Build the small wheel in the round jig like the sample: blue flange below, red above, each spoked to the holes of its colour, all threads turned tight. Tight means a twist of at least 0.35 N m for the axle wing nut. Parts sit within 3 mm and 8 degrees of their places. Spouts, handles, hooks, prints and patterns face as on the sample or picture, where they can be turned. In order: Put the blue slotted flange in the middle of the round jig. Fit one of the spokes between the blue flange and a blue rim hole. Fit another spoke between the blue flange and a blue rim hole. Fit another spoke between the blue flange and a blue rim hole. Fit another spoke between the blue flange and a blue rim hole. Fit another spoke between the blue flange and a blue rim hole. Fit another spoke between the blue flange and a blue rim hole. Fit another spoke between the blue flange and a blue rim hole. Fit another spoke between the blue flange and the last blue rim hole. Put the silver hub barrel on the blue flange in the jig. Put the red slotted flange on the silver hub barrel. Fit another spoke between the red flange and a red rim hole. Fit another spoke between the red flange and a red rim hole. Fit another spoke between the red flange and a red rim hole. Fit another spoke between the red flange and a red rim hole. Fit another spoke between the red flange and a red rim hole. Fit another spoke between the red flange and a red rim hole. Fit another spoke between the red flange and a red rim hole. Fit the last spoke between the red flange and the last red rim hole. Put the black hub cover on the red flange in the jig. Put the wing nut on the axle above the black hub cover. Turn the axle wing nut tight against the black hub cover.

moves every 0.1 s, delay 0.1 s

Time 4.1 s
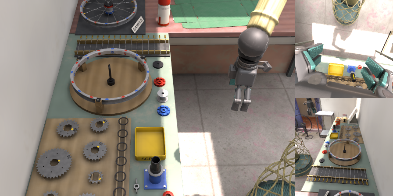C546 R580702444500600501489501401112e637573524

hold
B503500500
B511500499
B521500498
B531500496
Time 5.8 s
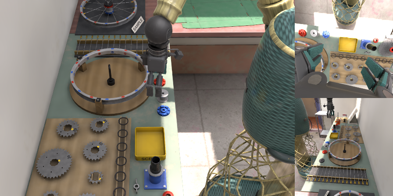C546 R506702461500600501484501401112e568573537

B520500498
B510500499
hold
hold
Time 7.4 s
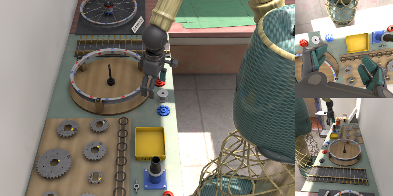C546 R509724477500600500454500411097e562573533

R512543522500514500500e486507477
R512543522501514500496e483510475
R512543522501513501500e481512473
R512544522500513501496e478515472
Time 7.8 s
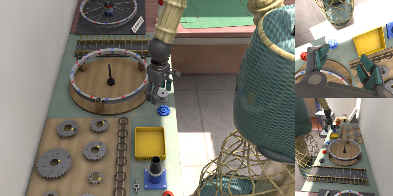C546 R514744487500600500437500423088e554578522

R512543522500513500500
R511542521500513500497
R510541519501512500500
R508538515501509500500
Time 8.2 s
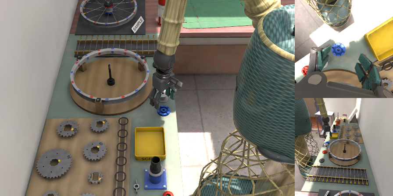C546 R519763497500600500423500436081e542588511

R506531509500506500500
R504524506500503501500
R501514503
R501507500501501500500
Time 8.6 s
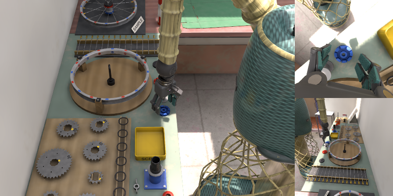C546 R521774500499600500419499441081e534596505

R500503499
R500501500
hold
hold
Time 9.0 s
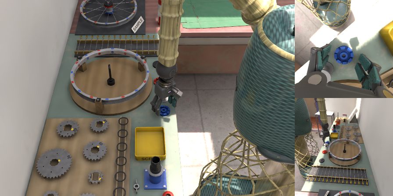C546 R521775500499600500419500442081e534597504

hold
R500502500500499500500
R499505501
R499508501
R499509501
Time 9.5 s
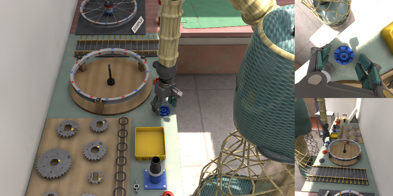C546 R520776500499600500419500441081e532599503

R500507501
R500504500
R500502500
hold
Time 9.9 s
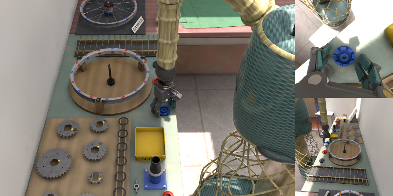C546 R520779500500600500419500441081e530601502

hold
R500500499500500500471
hold
hold
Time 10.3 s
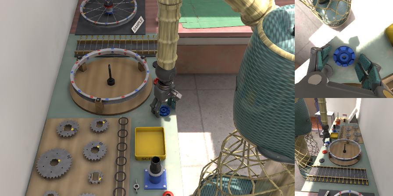C546 R520779500499600500419500441077e530601502

hold
hold
R501500500500500500493
R501500500500500500504
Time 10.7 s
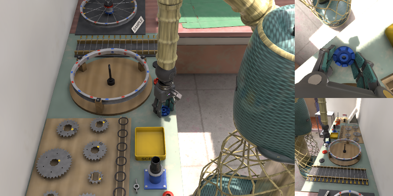C546 R520779500499600500419500441058e530601502

hold
hold
hold
hold
R500495500
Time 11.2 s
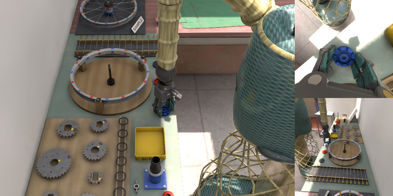C546 R520779500499600500419500441058e530601502

R500489500
R498478501
R495469504500499500500
R488463508
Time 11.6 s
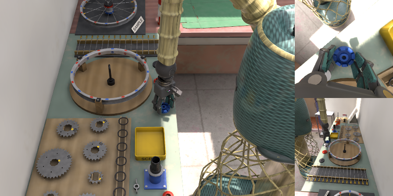C546 R519770501499600501420500441058e537593508

R480461513500498500500e525473548
R471466520500497500500e519481555
R465473525500497500500e512491554
R459479528500497500500e506499550
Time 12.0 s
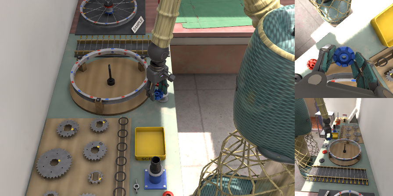C546 R510756507499600500422500438058e544585524

R457483529500497500500e502504545
R456486529500497500500e500508541
R456486529500497500500e499509536
R456486530500497501500e499511534
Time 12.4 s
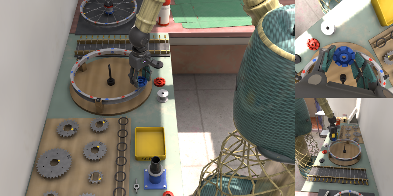C546 R488748522500600500425500434058e545588550

R456485530501497501500e499512532
R457485530501496501500
R457486529500496501500
R460491527500497500500
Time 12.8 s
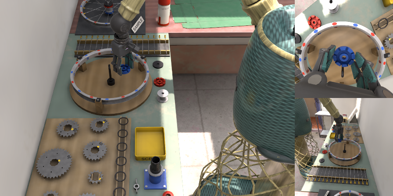C546 R469742535500600500429500430058e544594564

R464495524501498500500
R473501517501498501500e491514511
R482505511
R491506506
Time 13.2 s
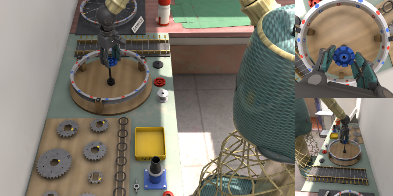C546 R456742543500600501431500428058e540601570

R497505502
hold
hold
hold
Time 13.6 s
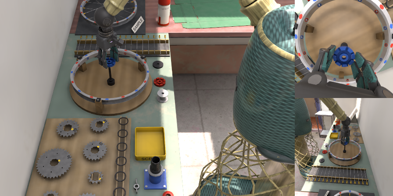C546 R456743544499600501431500428058e539602570

hold
hold
R500501499
R499503498
R499504499
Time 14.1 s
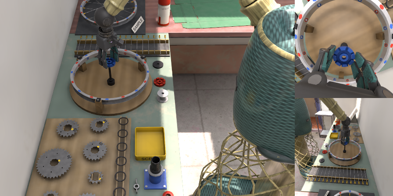C546 R456744544499600501431500428058e539602569

R499505499
R500505500
R500505500
R501505499
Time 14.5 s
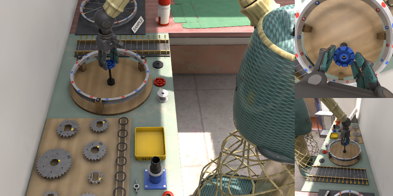C546 R455746544499600501431500428058e537603569

R501505499
R500505499
R500505500
R500506500
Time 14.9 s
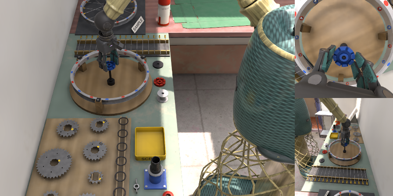C546 R455748544499600501431500428058e536604568

R500506499
R500505499
R500504500
R500505500
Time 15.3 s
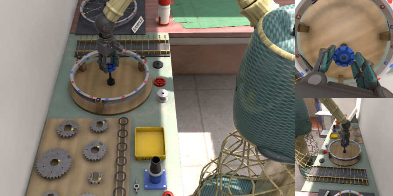C546 R455751544499600501431500428058e535605568

hold
R500501499
R501500499
hold
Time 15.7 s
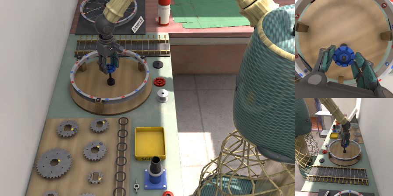C546 R455752544499600501431500428058e534606568

hold
R500503500
R500508500
R500515500
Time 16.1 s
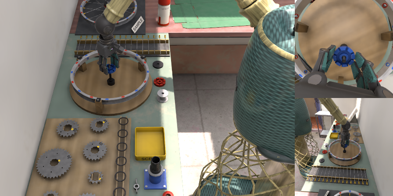C546 R455754544499600501431500428058e534607568

R500520500e490513502
R500523500e489515502
R500523500e489515499
R500520500500500500500e490513497
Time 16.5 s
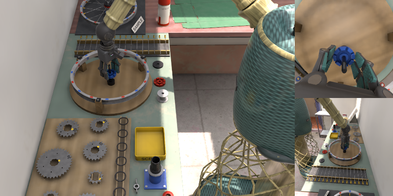C546 R455764544499600501431500428058e529613568

R500516499
R500510499
R500504500
R501501500
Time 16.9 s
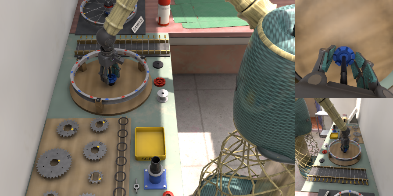C546 R455768544500600501431500428058e527616567

R501501500
hold
hold
R500501500500500500517
hold
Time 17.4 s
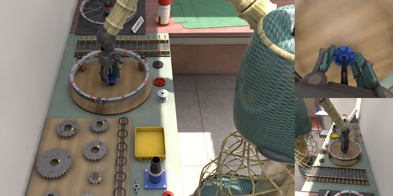C546 R455768544500600501431500428059e527616567

hold
hold
hold
hold
R500495499
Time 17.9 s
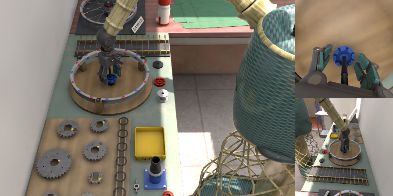C546 R455769544500600501431500428075e527616567

R500489499
R500478500
R501467501500500500497
R504458503500501500500e523475509
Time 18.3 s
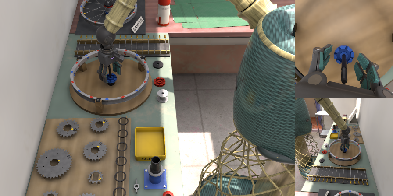C546 R455762544499600501431500428075e531610567

R508453507500502500495
R517460515500505499500
R524471523500508499493
R530486530500510500500
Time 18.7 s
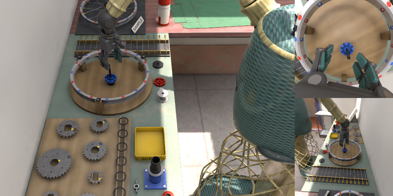C546 R461744549500600501427500432065e544598572

R535497534500511500494e527486518
R539504537500512499500
R539508538500512499494
R539510537500512500500
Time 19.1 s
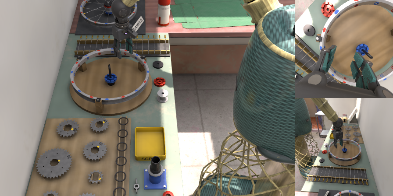C546 R476743565499600500416500445051e555593580

R538510537500512500494e520494516
R539510537500512499500e520496517
R539510538500513499493e519497514
R539510537501513499500e519497513
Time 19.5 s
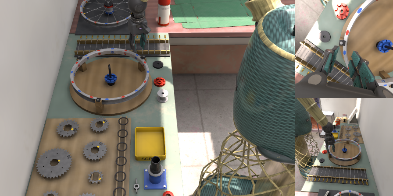C546 R491747579499600500409499460041e562591585

R539510537501512500495e518497514
R538509536500512500500e518498514
R538510537500512499494e517500514
R536513536501512499500e514503515
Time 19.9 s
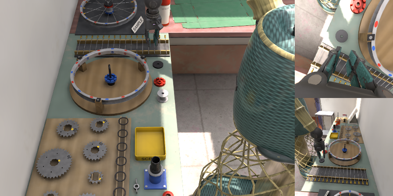C546 R510752598499600500402499480024e573591594

R533517533501511499500e510506515
R527522526501509500497e501510513
R520526519501506500496e492514510
R512526511500504499500e485515507
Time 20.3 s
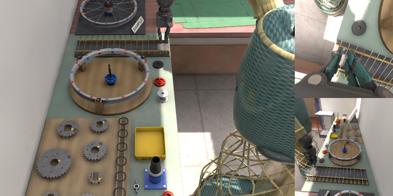C546 R523760612499600500400499495016e575595601

R506524506e483515505
R502516502e487510502
R501509500501500500500e492506500
R500502499
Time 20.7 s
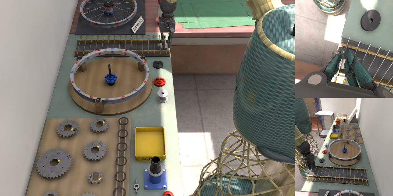C546 R526769614500600500400500498016e569600603

hold
hold
hold
hold
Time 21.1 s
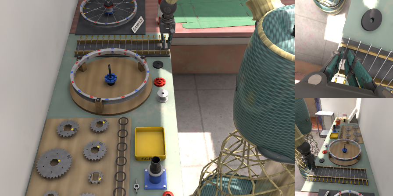C546 R526770614500600500400500498016e569600603

R500503500
R500507501
R500508501501501500500
R500507501
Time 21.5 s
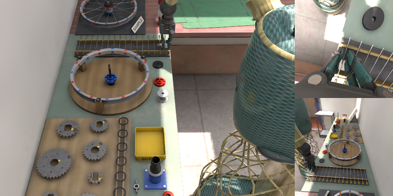C546 R526772615500600501400500498016e567602603

hold
hold
R500499499500500500484
hold
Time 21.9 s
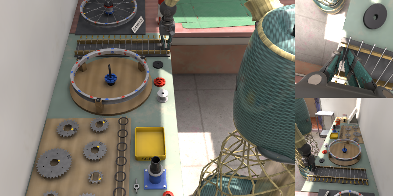C546 R526773615500600501400500498013e566602602

hold
hold
hold
hold
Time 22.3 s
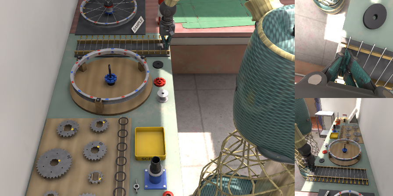C546 R526773615500600501400500498001e566602602

R500495500
R500489499
R497480496
R492472492500499500500
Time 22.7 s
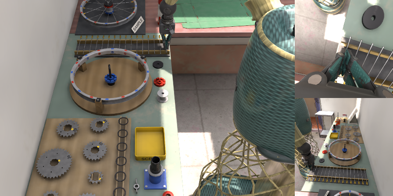C546 R525768615500600501400500498001e569599601

R484469486501499500500
R475471479501499500500e501482480
R466478472501499500500e490489478
R462487470501499500500e479495475
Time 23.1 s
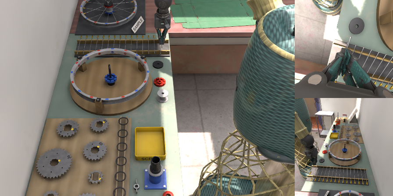C546 R515756606499600503400500497001e569592592

R459493467501498500500e473499473
R458494466501498500500e473501474
R458495465501498500500e473502473
R458495465501499501500e475503473
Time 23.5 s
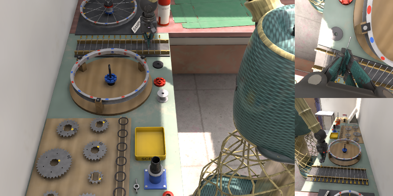C546 R497754591500600505400501494001e556592580

R458495465501499501500e476504473
R458495466502498501500e477505474
R457495465
R459496465501499500500
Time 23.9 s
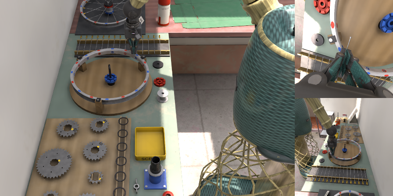C546 R478752575499600507400500492001e546594567

R460499467501498500500
R462504469501498501500
R468513474501499501500
R476521481e476521486
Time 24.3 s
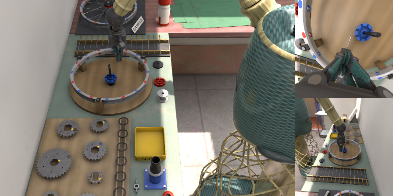C546 R462754562500600509400501490001e535600556

R485525488500499501500e481520494
R492524494e485517496
R498517498e490511497
R501509500e495506499
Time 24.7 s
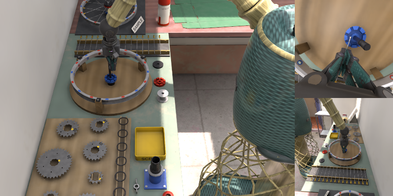C546 R457764558499600509401500489001e528608554

R501503500e499502500
Re500501500
hold
hold
hold
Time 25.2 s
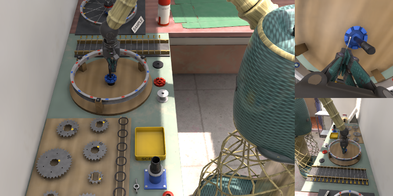C546 R458765558499600509401500489001e527608553

R499500501501501500500
R498500503
R498500504501502500500
R498500505502503500500
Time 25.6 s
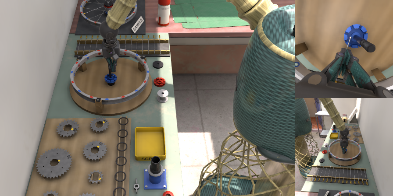C546 R457765559499600510400500491001e527609553

R497500505502503500500
R496500504501503500500
R496501503501503500500
R497502503502503501500
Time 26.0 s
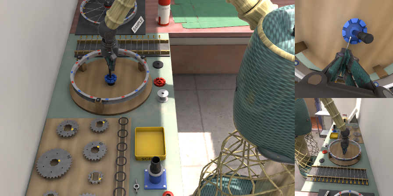C546 R455765561500599512400500496001e525610551

R499503502503502501500
R500503500504501500500
R500503498
R500502499502500500500
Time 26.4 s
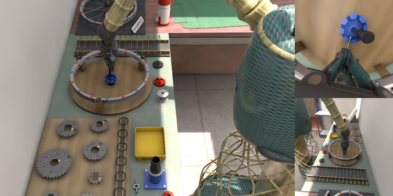C546 R455766561499599516400500498001e524610546

hold
R500500501500500500500
hold
hold
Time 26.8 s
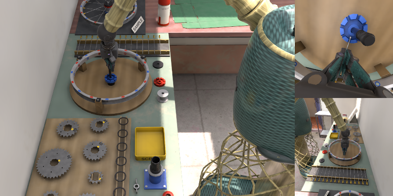C546 R455767562499599517400499498001e523611544

R500500499500500500511
hold
hold
hold
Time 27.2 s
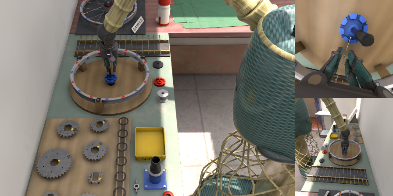C546 R455767561499599517400500498017e523611544

hold
hold
R501496500e502497504
R501490500
R503481502
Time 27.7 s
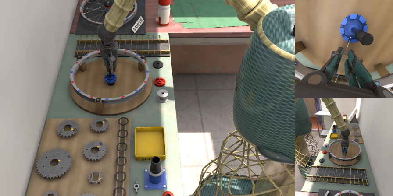C546 R455765562499599517400499498017e524609545

R507474505
R515471511499500500500
R523474518498500500500
R531484525497500500500e526481530
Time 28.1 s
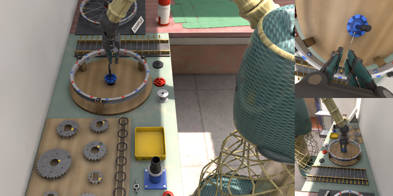C546 R460755565499599516400499498017e530602547

R536493529497500499500e526486534
R539500531497500499500e524490534
R539503532497500500500e523492533
R540503532497500500500e523493533
